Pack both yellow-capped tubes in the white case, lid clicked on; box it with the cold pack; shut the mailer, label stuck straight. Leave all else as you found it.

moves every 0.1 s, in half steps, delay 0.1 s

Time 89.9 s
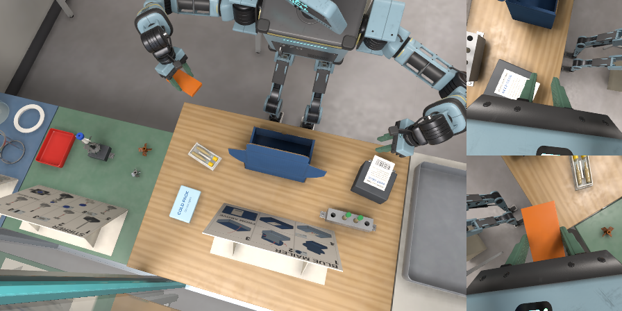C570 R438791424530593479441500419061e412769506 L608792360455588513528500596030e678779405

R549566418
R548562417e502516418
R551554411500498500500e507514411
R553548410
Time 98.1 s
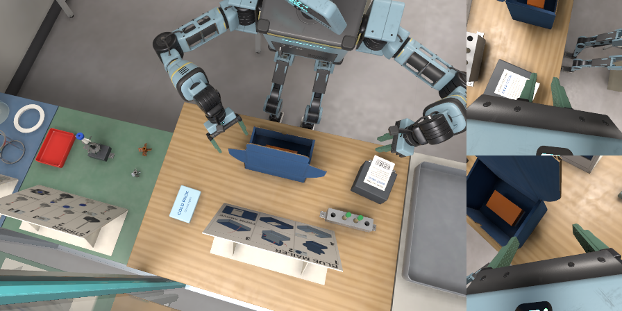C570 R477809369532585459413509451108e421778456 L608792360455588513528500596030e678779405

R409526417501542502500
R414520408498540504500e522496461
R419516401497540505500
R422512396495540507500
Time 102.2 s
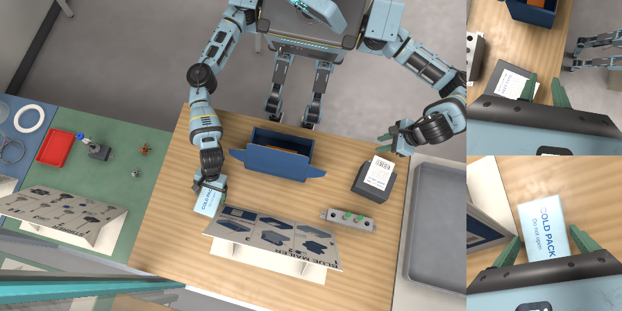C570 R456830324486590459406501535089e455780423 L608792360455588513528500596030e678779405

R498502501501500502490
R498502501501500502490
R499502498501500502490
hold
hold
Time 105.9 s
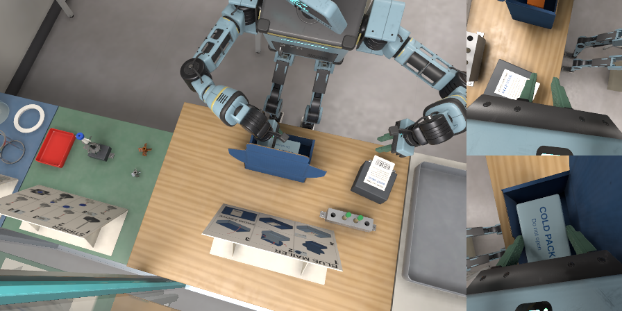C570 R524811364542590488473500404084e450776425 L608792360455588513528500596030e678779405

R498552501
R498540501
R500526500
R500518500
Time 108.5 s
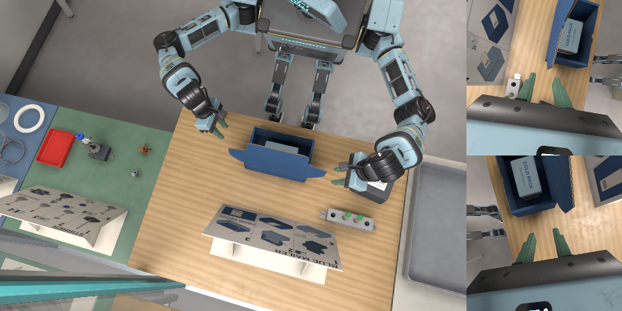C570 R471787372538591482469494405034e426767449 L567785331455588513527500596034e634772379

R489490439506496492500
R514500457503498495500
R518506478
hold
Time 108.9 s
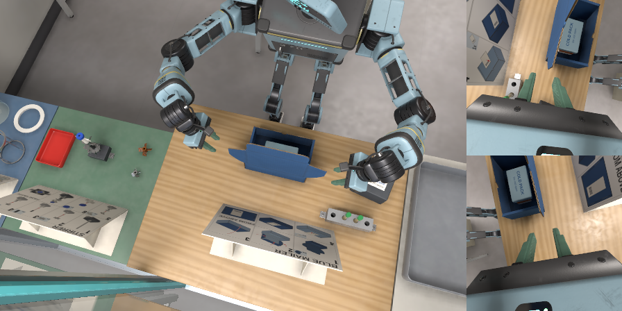C570 R468784360545588487472500404034e435765438 L567785331455588513527500596034e634772379

R502502499500500500500
hold
L500502500
hold
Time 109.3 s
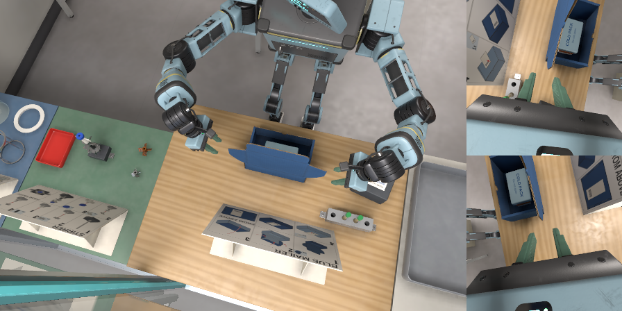C570 R469785359545588488473500404034e436765437 L567785331455588513527500596034e634772379

R512508498 L493512511
R526516497 L484526521
R532522495 L478532521
R531522493500498500500 L476532515
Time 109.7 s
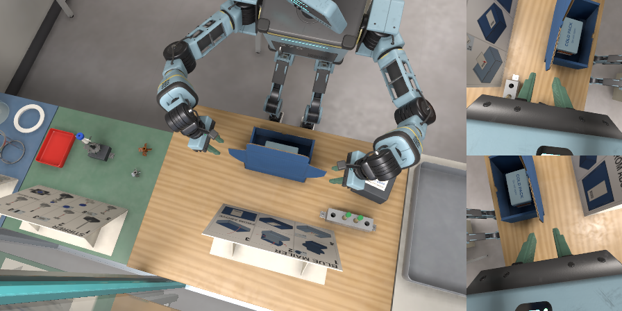C570 R471787358545588488473500404034e436766436 L565788333455588513527500596034e635775379

R527524496 L472530510
R526524494 L474530509502500499466
R523524494 L484518506
R519520495
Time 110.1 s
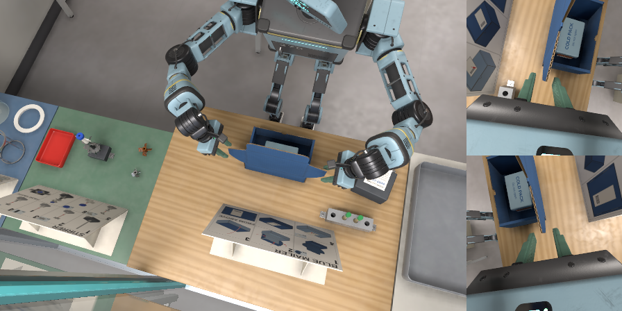C570 R477792357545588488474500404034e438768435 L560795336455588513527500596033e634779379

R512512498 L500500500
hold
R500500500
R500500500500500500465
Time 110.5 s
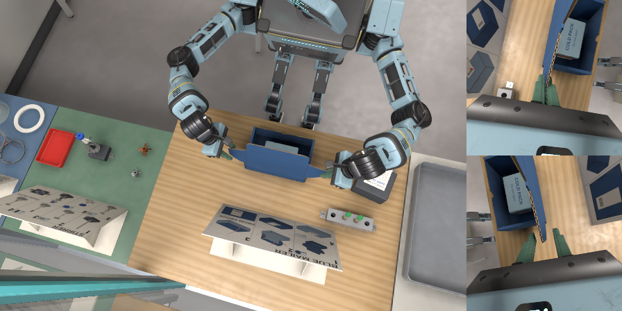C570 R480795356545589488473500404034e438770434 L559795336455588513527500596002e634779379

L500500500500500500500
hold
hold
hold
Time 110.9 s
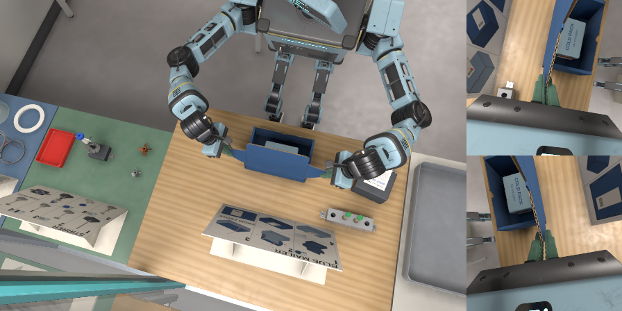C570 R480795356545589488473500404003e438770434 L559795336455588513527500596002e634779379

hold
R502500506500512500500 L501500507500488500500
R502500512500524500500 L502500512500476500500
R506500516500530500500e472498528 L501500517500470500500
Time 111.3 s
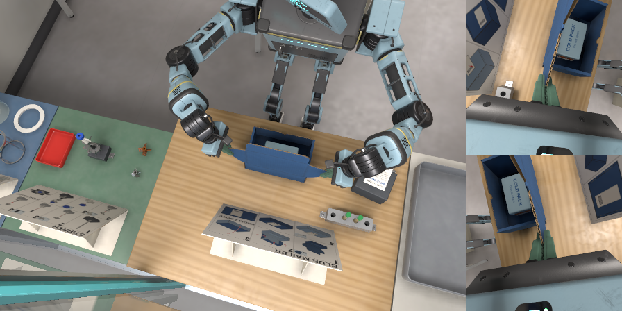C570 R480795357544589485467500405002e437770435 L559795337454588510520500598002e635779379

R506500516500534500500 L501500517500466500500
R508500516502538499500 L500500518502462499500
R511500517502540499500 L498500520503460500500
R514500517502542499500 L497500521502458499500
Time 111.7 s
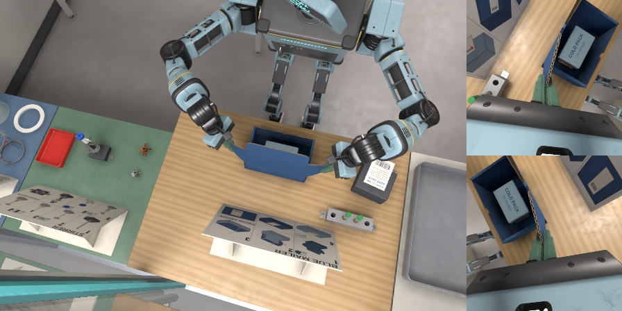C570 R482795360538588473443500418002e432770441 L559795340453588497494500600002e642782381

R516500516502544499500 L495500522502456499500
R518500516502546499500 L492500522502454499500
R520502515502546499500 L491500520502452499500
R521502513502548499500 L488500520502452499500
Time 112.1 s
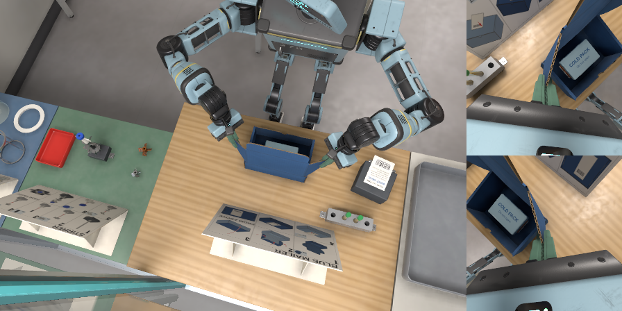C570 R485795363527588461418500442002e428769445 L558795345457588481460500592002e646782383

R523502512502548499500 L485500520502452499500
R525502511503548500500 L485500520502450499500
R525502508500548500500e519478479 L484500518500450500500
R525504508497548500500 L481502518497452503500
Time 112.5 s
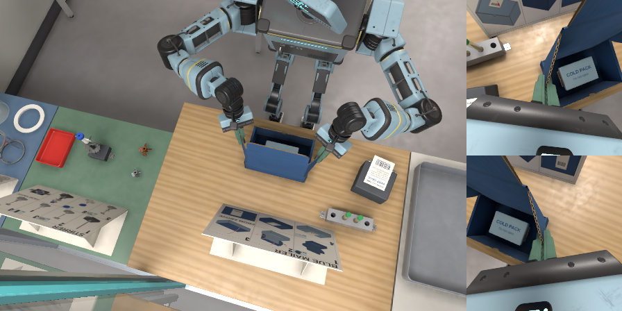C570 R490795366511588454403500476002e430766444 L556795349467588466429500571002e643781382

R525506508496546501500 L482504520495454504500
R525510508492542499500 L484506518491458505500
R523512509487538500500 L484510518488462507500e471498493
R522514511486532501500 L488512517485468507500e478500495
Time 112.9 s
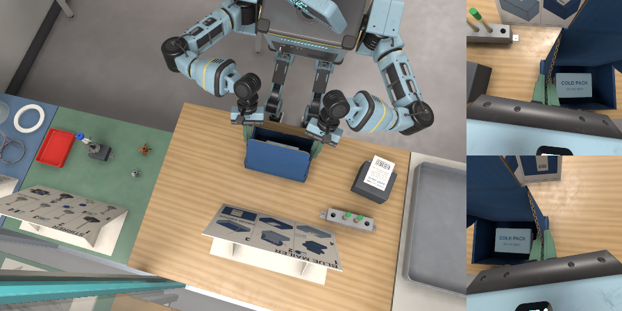C570 R495795368493584446401499510002e434763439 L552796353478584451410501543002e636781380

R519516510483526501500 L491514518482474510500e485496497
R515520511478518502500 L493516516479480509500e493490498
R511522514477512503500 L496518517476486509500e502488499
R509524514477506503500 L500520516476494509500e511490501
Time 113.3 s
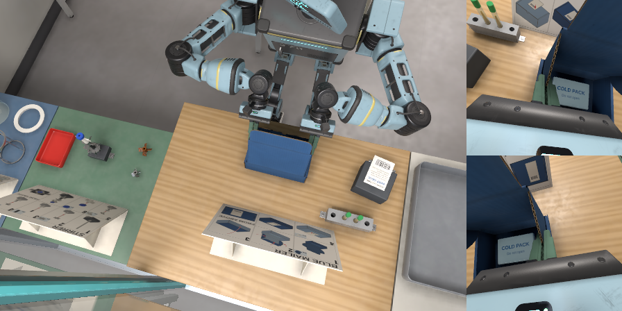C570 R498798370481573434404500528002e438764435 L550799357483573434403500525002e633780379

R507526515475502505500 L503522516475498508500e514500501
R506526513475500505500 L504522515475500508500e510502502
R505526512478498505500 L503522513477500506500e506494501
R505524512481498505500 L502520512479500507500e502488499
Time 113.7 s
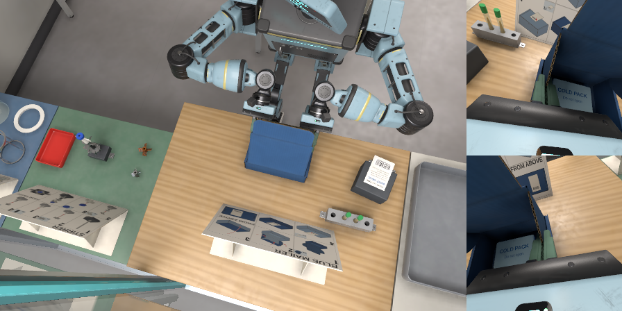C570 R499802373476556421405502530002e438768435 L551804360480556420403498523002e635779379

R503522510483500504500 L502518509483500504500e496486498
R504522507484500503500e505512496 L501516507484500503500e496494495
R502520506488498502500e505504496 L501514504487500503500e494502499
R501514504496498501500e503502497 L500510503e497502500
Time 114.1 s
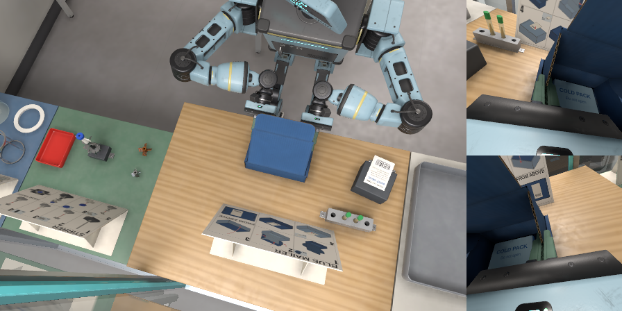C570 R500806374474541413405502530002e439772434 L551807362478542412403498524002e635777379

hold
hold
R501508502504500499525
hold
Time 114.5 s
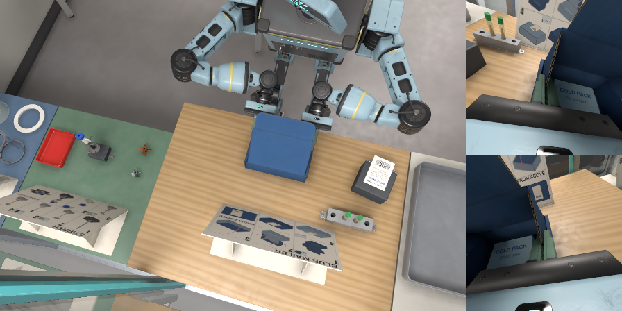C570 R500807374473539412405502530002e439772433 L552808362477540411403498524002e634777379

hold
hold
R500498503
R505488522e506470495
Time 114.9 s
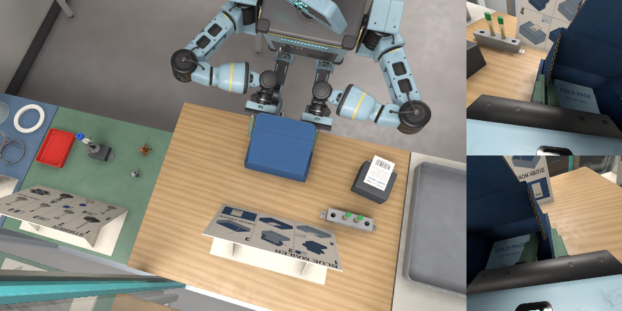C570 R500808375474541413405502530027e439772433 L551808362478540411403498524002e634777379

R513478541503498500531e514442491
R523468551515494503500e522420492 L500504500502502499500
R532462549531492506500e523418494
R545452536542486510500e526424497 Le501500502
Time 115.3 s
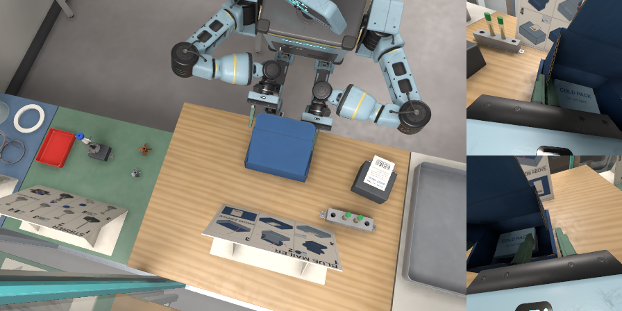C570 R504802384476547415404499527051e442761432 L552808362477540411403498524002e634778379

R553444521547482510500e529432497
R560438513549482509500
R563432510550480508500
R564428509549476506500
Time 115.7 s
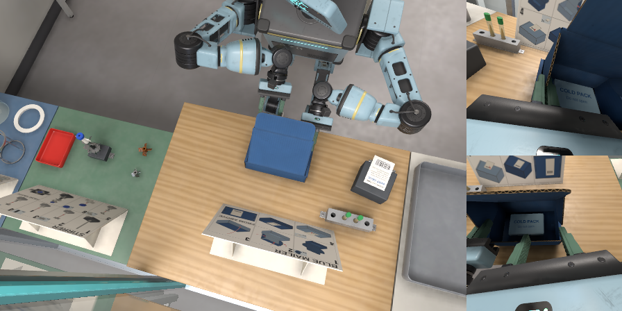C570 R516789388481572434402485512058e449746431 L552808362477540411403498524002e634777379

R563428508545472504500
R560430507540466501500
R556434506534460498500
R541448500524456491500
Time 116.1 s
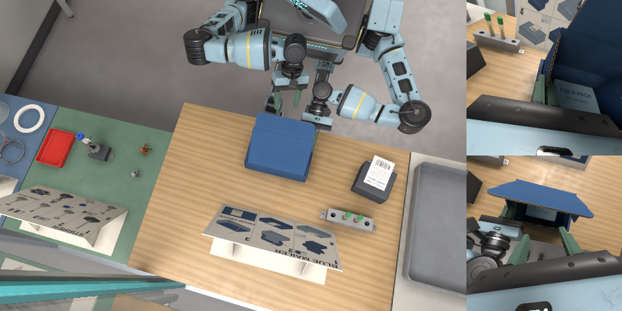C570 R530773390492590458403483483058e459738428 L552808362477540411403498524002e634777379

R525460490513452487500
R506474472503450482500
R493484457498450481500
R480492441493450482500
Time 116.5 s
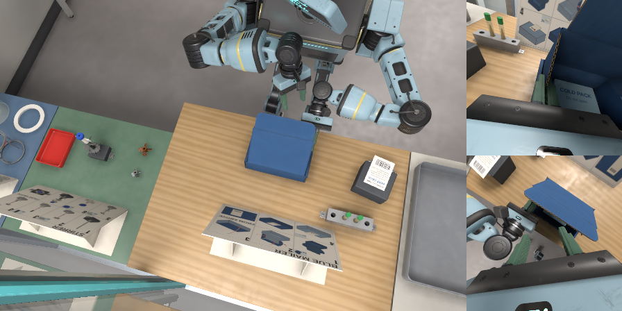C570 R534766387515593467415496448058e459741427 L552808362477540411403498524002e634777379

R474494431490450482500
R469498422490450482500
R470504419492450484500
R476512424491450486500
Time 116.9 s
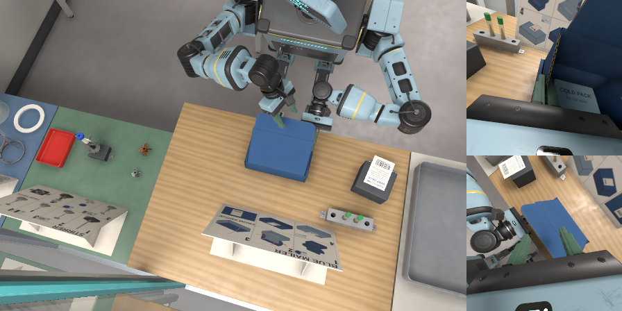C570 R528765371539588472440501420058e452752426 L552808362477540411403498524002e634777379

R484518433490452488500
R494524455491460489500
R505526481494470492500
R505516493
